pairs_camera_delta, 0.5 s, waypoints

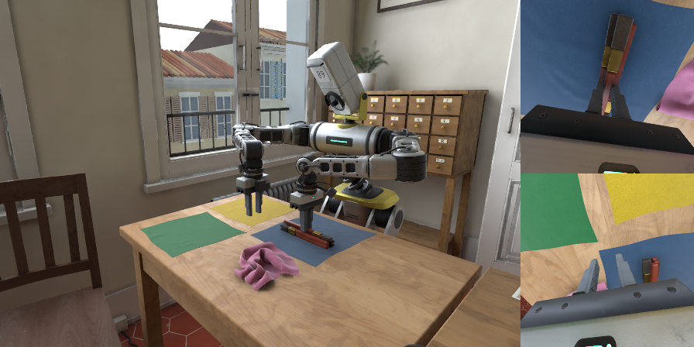R -22 127 1102, 1 97 24, 74 -17 65, 31. L 151 175 1067, 1 97 24, -75 16 -64, 15. Base. Camera 1210, -1 -97 -24

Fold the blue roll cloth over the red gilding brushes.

R: position x=+2 y=+4 z=-1 | L: position x=+0 y=-13 z=-5 grip=+14
